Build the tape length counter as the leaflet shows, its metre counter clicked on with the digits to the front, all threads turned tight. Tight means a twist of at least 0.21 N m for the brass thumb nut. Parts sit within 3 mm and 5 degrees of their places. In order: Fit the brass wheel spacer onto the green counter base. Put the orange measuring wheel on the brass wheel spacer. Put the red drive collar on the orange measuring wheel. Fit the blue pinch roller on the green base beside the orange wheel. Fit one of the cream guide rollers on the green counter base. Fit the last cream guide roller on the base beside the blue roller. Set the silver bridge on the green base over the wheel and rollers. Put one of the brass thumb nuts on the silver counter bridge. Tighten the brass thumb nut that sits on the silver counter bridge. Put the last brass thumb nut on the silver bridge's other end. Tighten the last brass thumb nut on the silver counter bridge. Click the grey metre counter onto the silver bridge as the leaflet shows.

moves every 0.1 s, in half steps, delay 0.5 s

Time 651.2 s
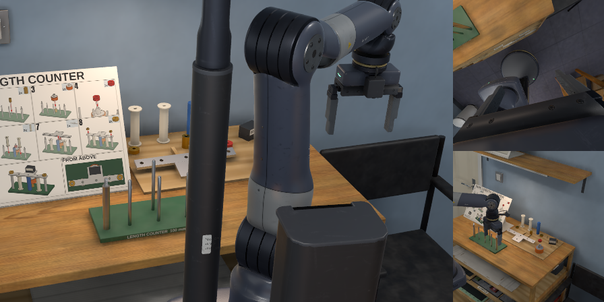C528 R575662576500600501598500520110e528597507

hold
B503496503
B509485512
B518471522
B524460530
B527456533
B526458532
B522466526
B514479517
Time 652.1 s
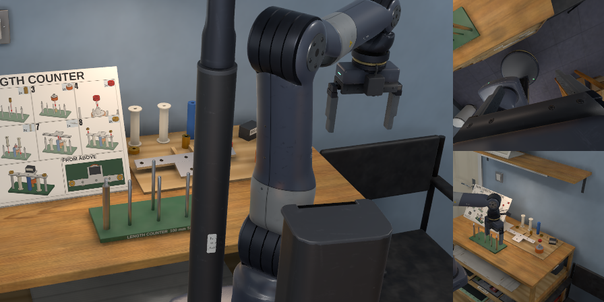C528 R576661580501600501597499523110e530597509

hold
hold
hold
hold
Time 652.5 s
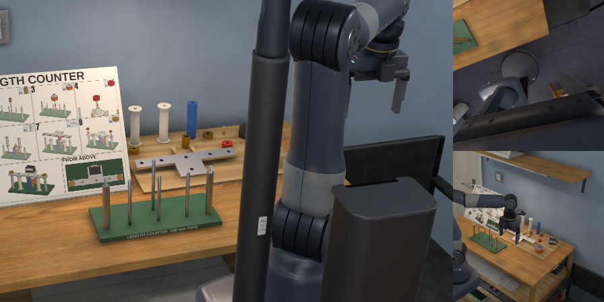C528 R585662600500600501595500532110e544597523

hold
hold
hold
R481512521503496503460
